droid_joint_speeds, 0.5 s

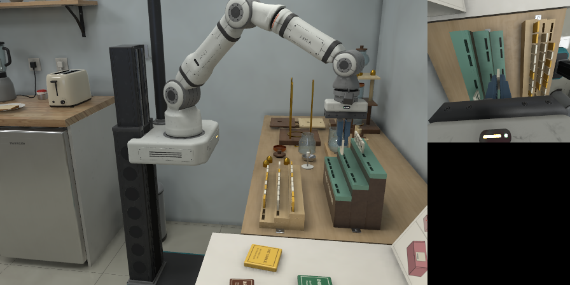R joints 27 40 79 0 61 -117, 618 -288 227, 0 0 -100, -100 0 0, 5. Torso joints 541. Base. Camera 445 -1396 577, -18 93 -31, 98 18 -3

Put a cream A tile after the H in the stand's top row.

[-0.16, 0.24, -0.41, 0.00, 0.17, 0.16, 1.00, 0.000, 0.000, 0.000, 0.000]
